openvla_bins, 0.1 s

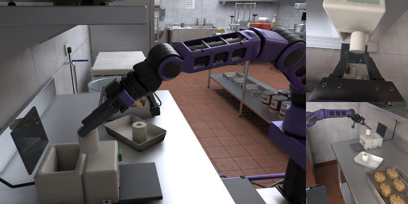R -162 58 595, -78 61 15, 11 36 -93, 46. Camera 459, 0 -93 -36

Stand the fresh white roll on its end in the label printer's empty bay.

117 129 130 128 127 129 115
